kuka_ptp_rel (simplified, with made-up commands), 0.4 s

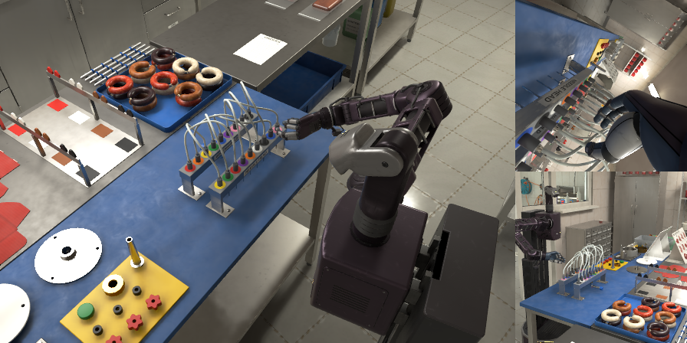R joints 56 105 -94 94 26 51 -32, 395 -459 189, 97 -5 -24, 5 100 0, 28, tips 12 19 105, 20 60 105, 5 60 105, -8 34 56, -18 33 50. Torso joints 743. Base. Camera 33 491 1077, 29 -62 -73, -90 -43 0

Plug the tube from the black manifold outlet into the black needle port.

PTP_REL {A1 -0.65, A2 7.67, A3 1.53, A4 5.46, A5 -1.52, A6 1.63, A7 2.28}
